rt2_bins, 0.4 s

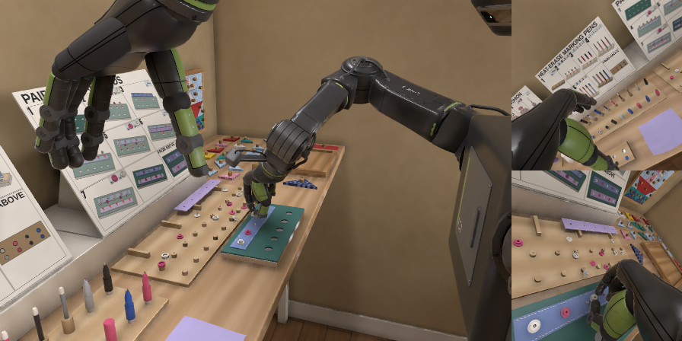R 478 -181 40, 2 2 -100, 68 -73 0, 2, tips 18 34 107, 18 57 108, 7 44 66, -10 41 59, -21 41 53. L 424 286 327, 0 0 -100, -100 0 0, 96, tips 15 12 123, 21 -106 124, 4 -106 125, -13 -107 122, -28 -104 102. Base. Camera 214 566 435, 31 -89 -34, -94 -33 0

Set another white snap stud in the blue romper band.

0 128 128 120 144 110 127 255 128 128 128 128 128 128 128 128 128 128 128 128 128 128 128 128 128 128 128 128 128 0 128 128 128 128 128 128 128 128 128 128 128 128 128 128 128 128 128 128
